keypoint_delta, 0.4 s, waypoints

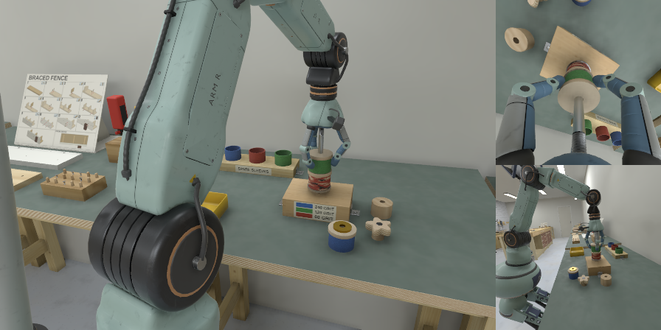R 161 321 760, 0 100 0, -94 0 35, 48, tips 0 -32 147, 28 17 146, -27 16 146. Base. Camera 458, -2 40 92, 100 5 0

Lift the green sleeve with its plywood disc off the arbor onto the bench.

R500475500486499505514499495t500508498i490494496m509495497
